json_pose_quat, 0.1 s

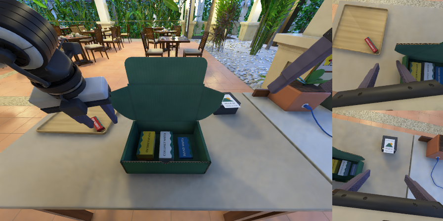R 438 -279 274, 35 6 -93, 18 -98 0, 128. L 378 253 139, 33 13 -94, 40 -92 1, 63. Base. Head 8 40. Camera 154 12 399, 76 11 -64, 14 -99 0
{"right": {"position": [0.438, -0.279, 0.274], "rotation": [0.016, -0.979, -0.088, -0.182], "gripper": 0.128}, "left": {"position": [0.378, 0.253, 0.139], "rotation": [0.031, -0.963, -0.203, -0.175], "gripper": 0.063}, "base": [0.000, 0.000, 0.000], "head": [0.140, 0.697]}

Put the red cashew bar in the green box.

{"right": {"rotation": [0.015, -0.979, -0.088, -0.182]}, "left": {"position": [0.379, 0.307, 0.138], "rotation": [0.042, -0.950, -0.261, -0.167]}}
